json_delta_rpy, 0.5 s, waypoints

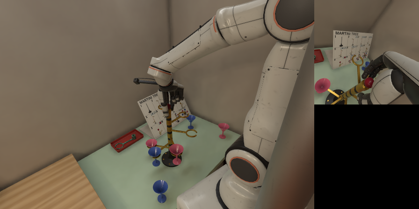R 515 -18 353, -1 0 -100, 69 -73 -1, 42, tips 21 34 177, 34 98 178, 9 98 177, -14 57 94, -30 56 84. Base. Camera -106 367 790, 78 -41 -48, -51 -86 -9

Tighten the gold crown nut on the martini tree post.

{"arm": {"position": {"x": -1.3, "y": -0.5, "z": 1.3}, "rotation": {"roll": 0.3, "pitch": -0.6, "yaw": 29.2}, "thumb": {"thumb_x": -0.6, "thumb_y": -0.6, "thumb_z": -0.8}, "index": {"index_x": 0.0, "index_y": -0.8, "index_z": 0.0}, "middle": {"middle_x": 0.0, "middle_y": -0.1, "middle_z": 0.0}, "ring": {"ring_x": -0.1, "ring_y": 0.1, "ring_z": -0.1}, "little": {"little_x": 0.0, "little_y": 0.0, "little_z": -1.2}}, "base": {"forward": 0.1, "left": 0.2, "turn_left": 0.0}}
